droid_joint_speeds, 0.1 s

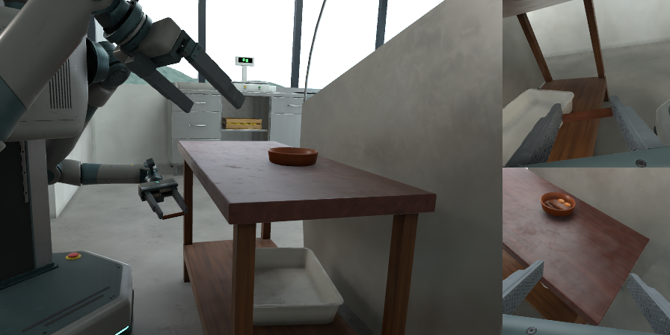R joints 55 20 -27 113 -105 89 -13, 615 0 622, 25 78 -57, 97 -24 9, 128. L joints -41 -9 54 121 -81 78 -92, 224 353 262, 84 -43 -32, -48 -87 -8, 73. Torso joints 379. Camera 1010 -559 625, -47 86 -17, 87 48 3

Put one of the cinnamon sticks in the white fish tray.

[0.00, 0.00, 0.00, 0.00, 0.00, 0.00, 0.00, 0.00, 0.38, 0.05, -0.09, -0.37, -0.39, -0.38, 0.13, 0.46, 0.000]
